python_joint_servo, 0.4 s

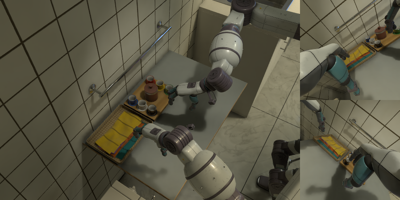R joints 116 18 -98 111 -139 86 -83, 692 139 175, 15 1 -99, 99 3 15, 79, tips 21 9 153, 30 108 155, 5 108 155. L joints 55 55 -16 107 59 -69 6, 754 388 173, 13 -5 -99, -94 31 -14, 119, tips 21 13 152, 30 -129 154, 6 -130 155. Torso joints 445. Base. Camera 507 987 1278, 24 -58 -78, -94 -35 -2
right.servo_j([2.024, 0.314, -1.711, 1.942, -2.433, 1.505, -1.451])
right.gripper.move(0.079)
right.move_thumb(0.021, 0.009, 0.153)
right.move_index(0.030, 0.108, 0.155)
right.move_middle(0.005, 0.108, 0.155)
left.servo_j([0.967, 0.963, -0.280, 1.861, 1.033, -1.196, 0.112])
left.gripper.move(0.119)
left.move_thumb(0.021, 0.013, 0.152)
left.move_index(0.030, -0.129, 0.154)
left.move_middle(0.006, -0.130, 0.155)
torso.move(0.445)
base.move(0.000, 0.000, 0.000)

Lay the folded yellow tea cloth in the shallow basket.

right.servo_j([2.025, 0.315, -1.707, 1.949, -2.423, 1.518, -1.444])
right.gripper.move(0.112)
right.move_thumb(0.021, -0.010, 0.153)
right.move_index(0.030, 0.124, 0.155)
right.move_middle(0.006, 0.126, 0.155)
left.servo_j([0.959, 0.970, -0.276, 1.871, 1.035, -1.195, 0.115])
left.move_thumb(0.021, 0.014, 0.152)
